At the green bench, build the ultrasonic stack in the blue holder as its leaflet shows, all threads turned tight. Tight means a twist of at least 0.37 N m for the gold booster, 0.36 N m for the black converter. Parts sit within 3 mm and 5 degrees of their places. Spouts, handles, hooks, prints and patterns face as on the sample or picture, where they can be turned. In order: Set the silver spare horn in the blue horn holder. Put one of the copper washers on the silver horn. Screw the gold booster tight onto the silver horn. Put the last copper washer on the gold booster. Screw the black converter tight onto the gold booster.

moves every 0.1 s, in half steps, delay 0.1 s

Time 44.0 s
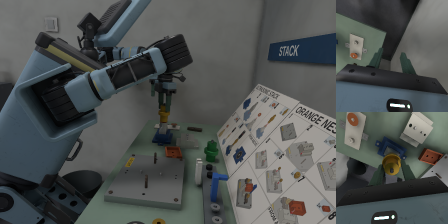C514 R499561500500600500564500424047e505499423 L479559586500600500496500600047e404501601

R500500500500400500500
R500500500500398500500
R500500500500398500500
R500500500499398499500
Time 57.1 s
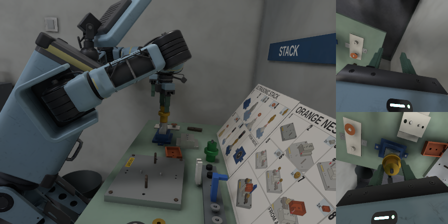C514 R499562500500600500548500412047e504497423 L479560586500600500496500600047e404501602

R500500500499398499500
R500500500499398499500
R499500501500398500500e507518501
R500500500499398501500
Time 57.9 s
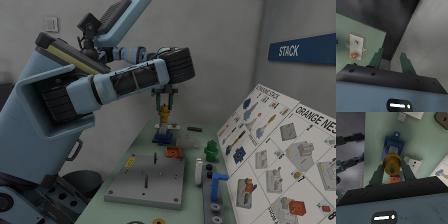C514 R499562500500600500592500539047e508507423 L479559586500600500496500600047e404501601

R500500500499398499500
R500500500499398499500
R500500500500398500500
R501500501500398500500
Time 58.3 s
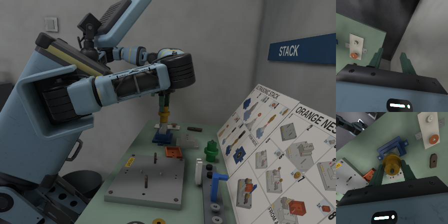C514 R499562500500600500529500596047e509511424 L479559586500600500496500600047e404501601

R500502500500398500500e503512503
R500500500500398500500
R500500500499398499500
R500500500499406499500
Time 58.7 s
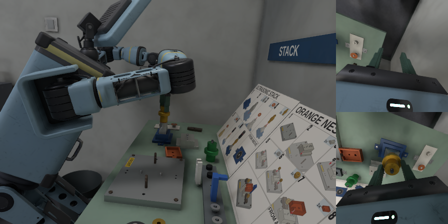C514 R499562500500600500453500588047e510515424 L479559586500600500496500600047e404501601

R500500500500442500500
R500500500500480500500
hold
R500500500500500500485
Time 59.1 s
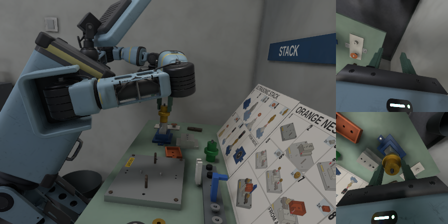C514 R499562500500600500419500559047e511517424 L479559586500600500496500600047e404501602

hold
hold
hold
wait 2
R500500500500544500490
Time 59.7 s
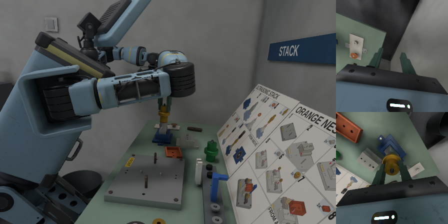C514 R499562500500600500419500559035e511517424 L479559586500600500496500600047e404501601

R500500500500588500500e496482502
R500500500500602500500
R500500500501602501500
R500500500501602501500
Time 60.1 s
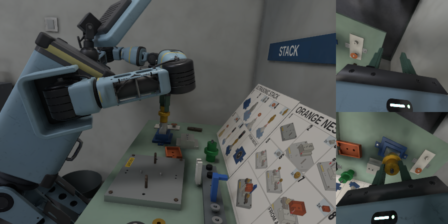C514 R499562500500600500459500591035e510514424 L479559586500600500496500600047e404501601

R500500500501604501500e496482499
R500500500501604501500
R500500500501602501500
R499500501501602501500
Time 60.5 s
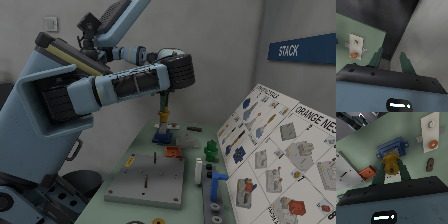C514 R499562500500600499536501593035e509511424 L479559586500600500496500600047e404501601

R499502501501604499500e494480497
R499502501501604499500
R500502500503602500500e493476496
R500502500503602500500
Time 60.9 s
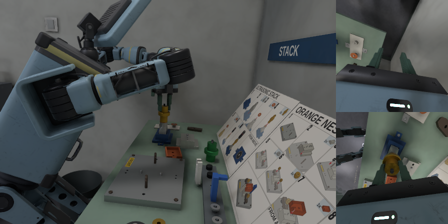C514 R499562500500600499591500540035e508507424 L479559586500600500496500600047e404501601

R500502500501604499500
R501502501501604499500
R501502501501602499500
R500502500501602499500e489474500
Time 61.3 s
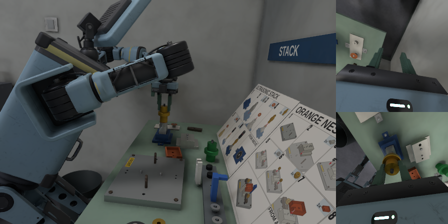C514 R499562500500600499593500464035e506502424 L479559586500600500496500600047e404501602

R500502500501602499500
R500502500501604499500
R500502500501600499500
R500502500500580500500e486476503
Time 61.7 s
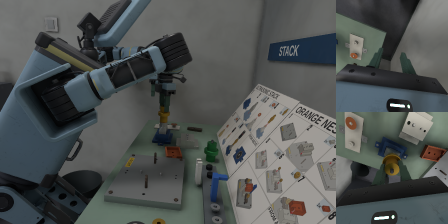C514 R499562500499600500540500409035e504497424 L479559586500600500496500600047e404501601

R500502500500560500500
R500502500499552499500
R500502500499550499500
R501502499500548500500
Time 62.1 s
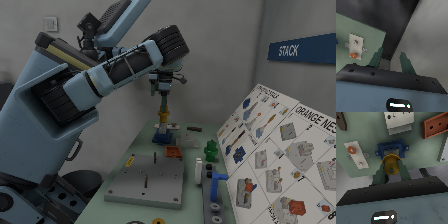C514 R499562500500600500490500401035e501493424 L479559586500600500496500600047e404501601

R501502499499548499500
R500502500499548499500
R501502499499550499500
R501502499499550499500
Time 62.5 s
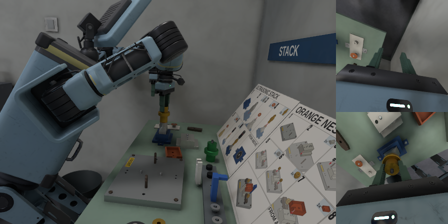C514 R499562500500600500454500411035e500490425 L479559586500600500496500600047e404501601

R501502499499548499500
R500502500499548499500
R500502500499546499500
R501502499499528499500
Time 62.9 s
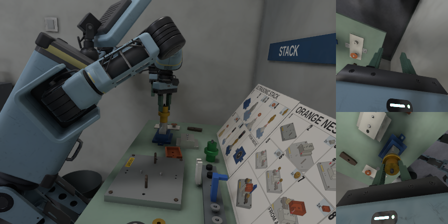C514 R499562500500600500424500435035e498487425 L479559586500600500496500600047e404501601

hold
R501502499499502499500
hold
hold
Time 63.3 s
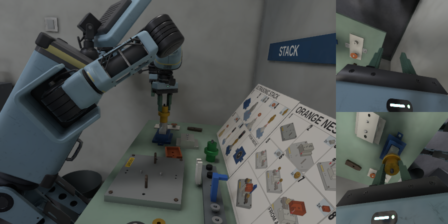C514 R499562500500600501417500445035e497486425 L479559586500600500496500600047e404501602

R500502500499498499512
hold
hold
hold
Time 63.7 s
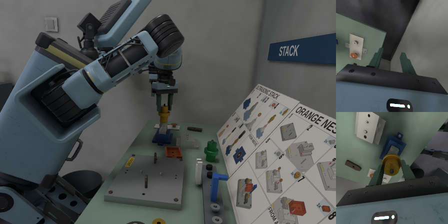C514 R499562500500600500416500445047e497486426 L479559586500600500496500600047e404501601

R500498500500492500500
R500500500500456500500
R500500500500418500500
R500500500500402500500e517522494
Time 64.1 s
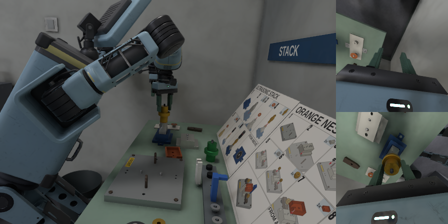C514 R499562500500600500425500433047e498487425 L479559586500600500496500600047e404501601

R501500499500400500500
R500500500500398500500
R500500500500398500500
R501500501499398499500
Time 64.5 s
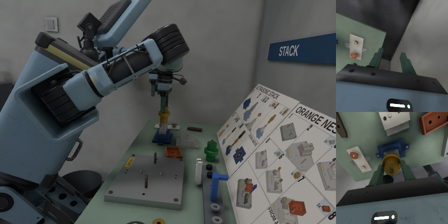C514 R499562500500600500492500400047e502493424 L479559586500600500496500600047e404501601

R500500500499398499500
R500500500500398500500e511522497
R500500500500398500500
R500500500500398500500
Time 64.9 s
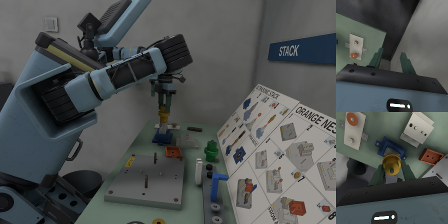C514 R499562500500600500564500424047e505499423 L479559586500600500496500600047e404501602

R500500500500398500500
R500500500500398500500
R500500500500398500500e506516503
R500500500499398499500
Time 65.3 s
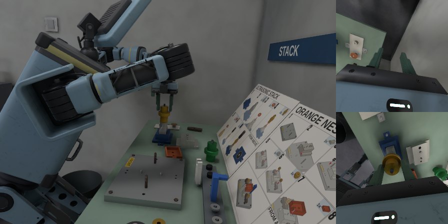C514 R499562500500600500600500491047e507505423 L479559586500600500496500600047e404501601

R500500500499398499500
R500500500500398500500
R500500500500398500500
R500500500500398500500e504514501
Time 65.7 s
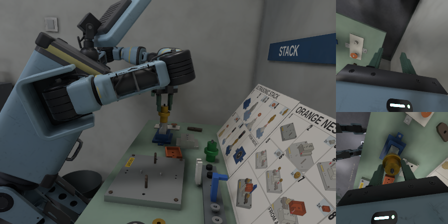C514 R499562500500600500583500556047e509509423 L479559586500600500496500600047e404501601

R499500501500398500500
R500500500499398499500
R500502500499398499500
R500500500500398500500
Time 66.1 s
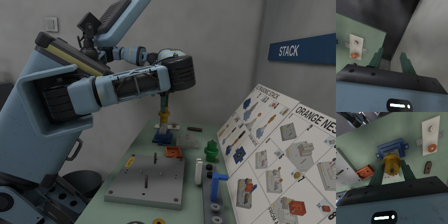C514 R499562500500600500510500600047e510513424 L479559586500600500496500600047e404501602

R500500500499398501500e501508501
R500500500499398499500
R500500500499406499500
R500500500500442500500
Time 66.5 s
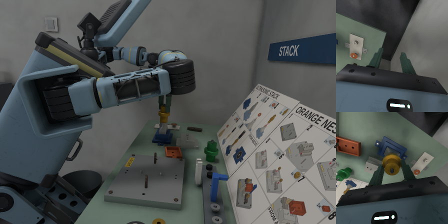C514 R499562500500600500437500578047e510515424 L479559586500600500496500600047e404501601

R500500500500480500500
R500500500
R500500500500500500486
hold
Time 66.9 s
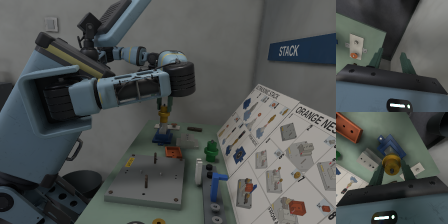C514 R499562500500600500419500559047e510517424 L479559586500600500496500600047e404501601

hold
hold
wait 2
R500500500500524500490
R500500500500546500490
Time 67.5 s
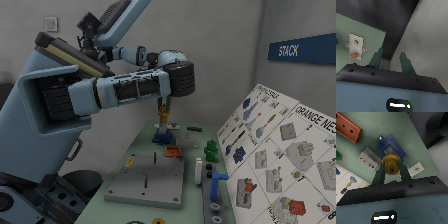C514 R499562500500600500419500558036e510517424 L479559586500600500496500600047e404501601

R500500500500552500490
R500500500500552500500
R500500500500552500500
R500500500500554500500
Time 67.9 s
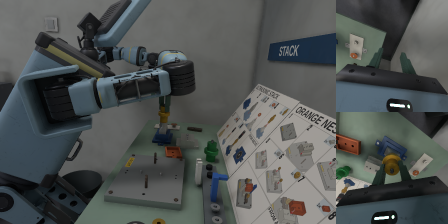C514 R499562500500600500446500584035e510516424 L479559586500600500496500600047e404501601

R500500500500554500500
R500500500501552501500e497486497
R500500500501552501500
R500500500500552500500
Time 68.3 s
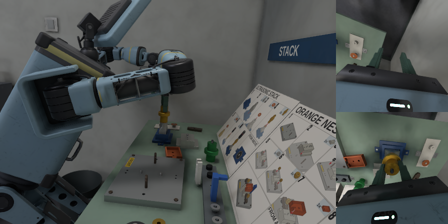C514 R499562500500600500483500599035e510513424 L479560586500600500496500600047e404501601

R500500500500552500500
R500500500501554501500
R500500500501554501500
R500500500500552500500
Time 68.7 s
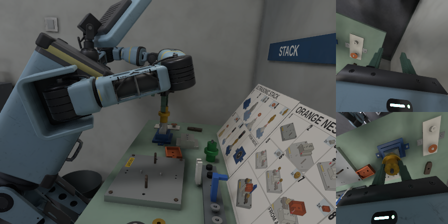C514 R499562500500600499524501597035e509512424 L479559586500600500496500600047e404502601

R500500500500552500500
R500500500501552499500
R500500500503552500500
R500500500503554500500e497486497
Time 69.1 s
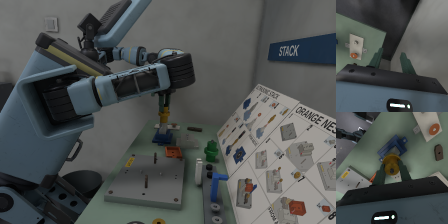C514 R499562500500600499556501583035e509510424 L479559586500600500496500600047e404502601

R500500500500554500500
R501500501500552500500
R500500500500552500500
R500500500501552499500
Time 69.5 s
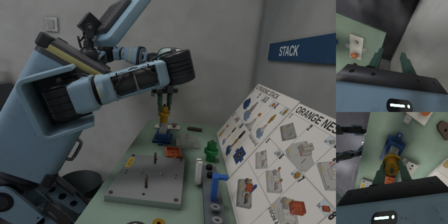C514 R499562500500600499587501550035e508508424 L479560586500600500496500600047e404501602

R500500500501552499500
R500500500501554499500
R500500500501554499500e494484497
R500500500501552499500
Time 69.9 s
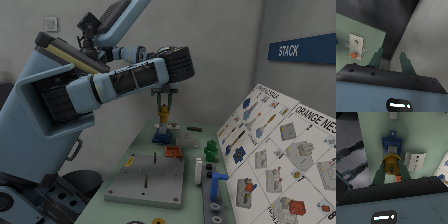C514 R499562500500600499599500511035e508506424 L479559586500600500496500600047e404501601

R500500500500552500500
R501500501500552500500
R500500500501552499500
R500500500501552499500
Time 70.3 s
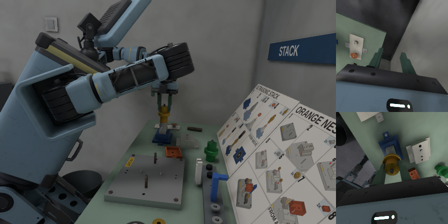C514 R499562500499600499596500471035e507504424 L479559586500600500496500600047e404501601

R500500500501554499500
R500500500500554500500e493482499
R500500500500552500500
R500500500500552500500
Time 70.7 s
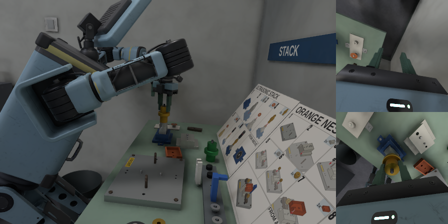C514 R499562500499600500576500436035e506501423 L479559586500600500496500600047e404501601

R500500500501552499500
R500500500501552499500
R500500500500552500500
R500500500499552499500
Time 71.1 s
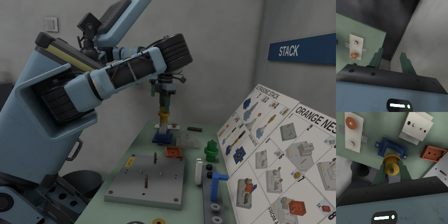C514 R499562500500600500545500411035e504498423 L479559586500600500496500600047e404501602

R500500500499552499500
R501500499500554500500
R501500499500554500500e489480503
R500500500500552500500
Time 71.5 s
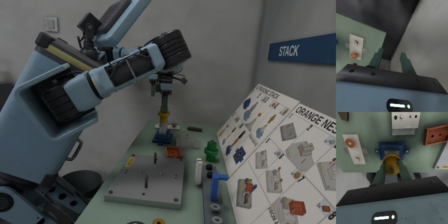C514 R499562500500600500506500400035e503496424 L479559586500600500496500600047e404501602

R500500500499552499500
R500500500499552499500
R500500500500552500500
R500500500499554499500
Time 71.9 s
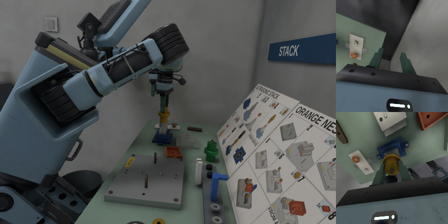C514 R499562500500600500467500406035e501492424 L479559586500600500496500600047e404501601

R500500500499554499500
R500500500499550499500
R500500500500498500500
hold
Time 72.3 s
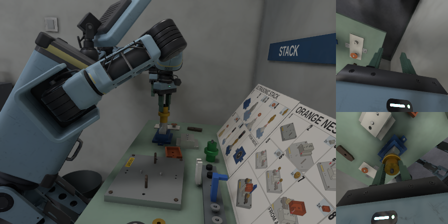C514 R499562500500600500434500425035e499489425 L479559586500600500496500600047e404501601

hold
hold
hold
R500500500500504500500
R500500500500512500500
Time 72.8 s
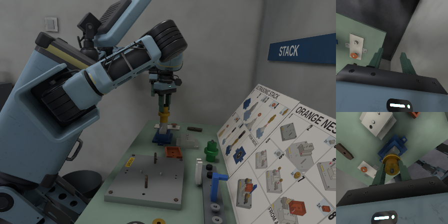C514 R499562500499600500439500421035e499490425 L479559586500600500496500600047e404501601

R500500500500518500500
R500500500500520500500
R500500500500526500500
R500500500500526500500
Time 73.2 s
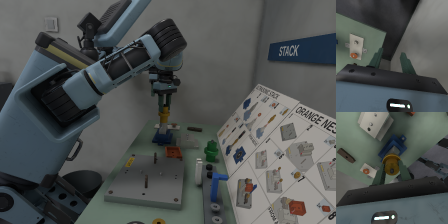C514 R499562500499600500431500427035e499489425 L479559586500600500496500600047e404501601

hold
R500500500500512500500
hold
hold
R500500500500508500515
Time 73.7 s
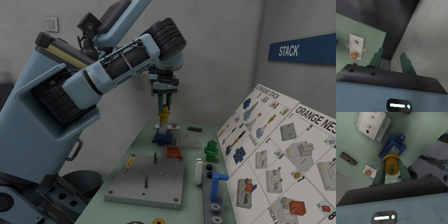C514 R499562500500600500427500432035e499488425 L479559586500600500496500600047e404501601

hold
hold
hold
hold
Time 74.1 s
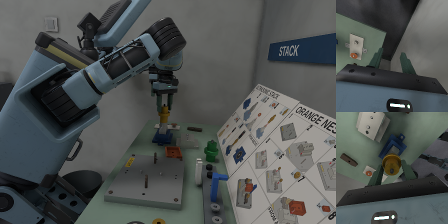C514 R499562500499600500425500434050e498488425 L479559586500600500496500600047e404501601

hold
R500488500
R500472500
R501450496500492500500
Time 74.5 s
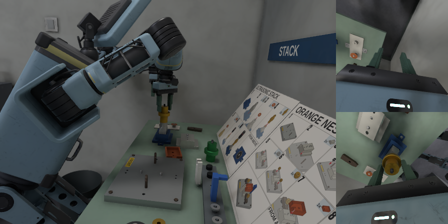C514 R499562500499600500425500434050e498488425 L479559586500600500496500600047e404501601

R501438484500480500500e499490477
R507450455499472499500e517506447
R515468420499466499500e532526420
R520482406500464500500e527528404
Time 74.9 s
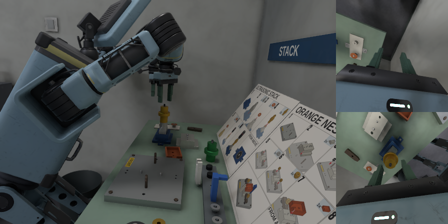C514 R500550495500600500434500425050e499486418 L479559587500600500496500600047e404501602

R520490403499464501500
R517494403497464500500
R517496403499464499500
R519496405500464500500
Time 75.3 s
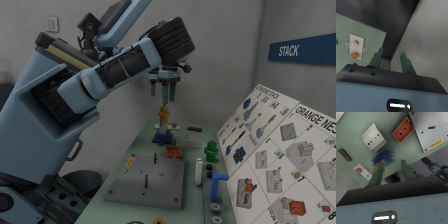C514 R504547474500600500457500410050e503492397 L479559586500600500496500600047e404501601

R519498405499464501500
R519498405497464500500
R517496409499466499500e478524416
R513498427500472500500e477518434
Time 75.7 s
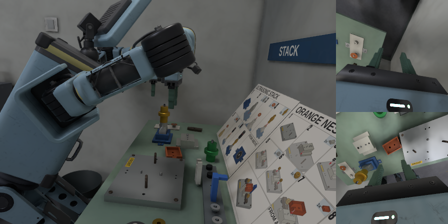C514 R508547452500600500484500401050e501498376 L479559586500600500496500600047e404501602

R508498447499480501500
R506500473
R501500493499498499500
R500500500
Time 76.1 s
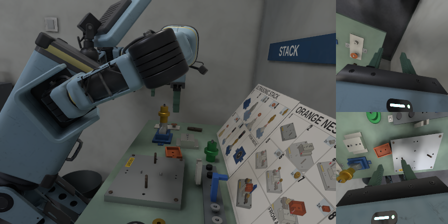C514 R510546440500600500499500400050e497501365 L479559586500600500496500600047e404501602

R500500500500500500500
R500500500
B500500499
B497497491
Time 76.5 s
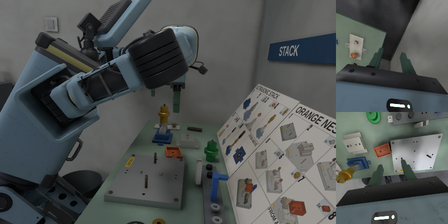C514 R510546440500600500499500400050e497501365 L479559586500600500496500600047e404501601

B493492475
B488487458
B483483445
B480480438
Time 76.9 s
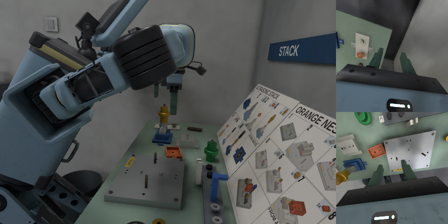C514 R507546429500600499492499400050e488501355 L486560577500600500504500600047e412501597

B480480436
B481481438
B484484447
B489488460
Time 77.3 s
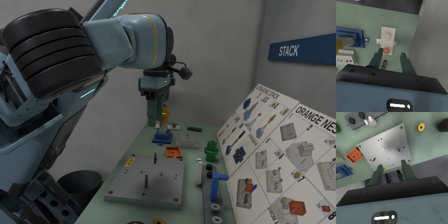C514 R492546397500600500473500404050e460501328 L501559546500600501523499597047e432501580

B494493477
hold
hold
hold
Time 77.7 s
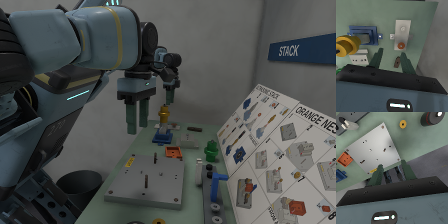C514 R484546384500600500465500406050e447502318 L505559532500600501531499595047e440501572

hold
hold
hold
hold
